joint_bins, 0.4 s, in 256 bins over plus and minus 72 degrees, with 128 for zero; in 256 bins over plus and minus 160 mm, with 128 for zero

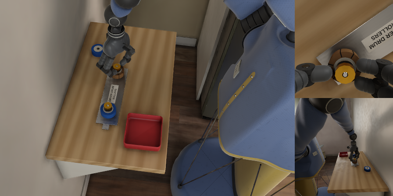R joints 125 29 -110 123 -71 24 131, 606 -67 51, 0 0 -100, 61 79 0, 33, tips 0 -28 158, 15 27 160, -15 27 160. Torso joints 508. Base. Camera 436 722 968, 3 -59 -81, -99 -13 6

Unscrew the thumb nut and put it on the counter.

126 128 130 128 126 128 180 24 128 137 128 128 119 128 128 119 129 127 128 128 128
